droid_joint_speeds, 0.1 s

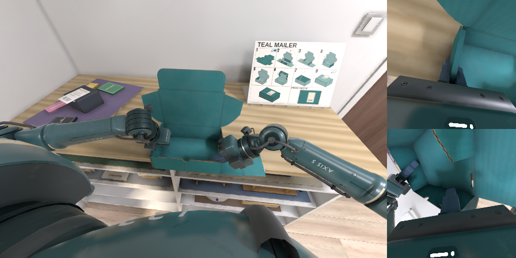R joints 60 25 -77 100 -89 58 47, 380 75 41, -19 68 -71, 20 -68 -70, 0. L joints 33 66 -50 132 -139 86 74, 399 286 26, 41 12 -90, 27 -96 0, 9. Torso joints 382. Base. Head 22 45. Camera 105 30 473, 66 26 -71, 37 -93 0

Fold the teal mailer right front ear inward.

[0.05, 0.07, 0.17, -0.47, 0.38, 0.22, -0.59, 1.00, 0.00, 0.00, 0.00, 0.00, 0.00, 0.00, 0.00, 1.00, 0.000, 0.000, 0.000, 0.00, 0.00, 0.00]
